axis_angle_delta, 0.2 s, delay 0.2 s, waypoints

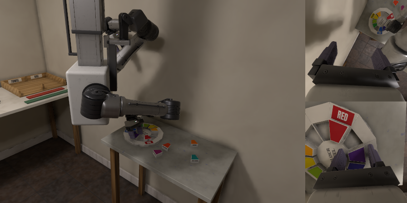R 235 52 822, 27 -28 -92, -73 -69 0, 59. L 130 374 1297, 50 -4 -87, -39 -90 -18, 94. Base. Camera 181 -1030 1534, 12 91 -41, 99 -11 5

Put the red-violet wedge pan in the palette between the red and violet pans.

right position: 0.0 0.0 0.4; rotation: 0.45 0.45 0.77 0.3; gripper: 5.9
left position: 0.0 0.0 0.0; rotation: 0.19 -0.91 -0.38 0.7
base: 0.0 0.0 0.0
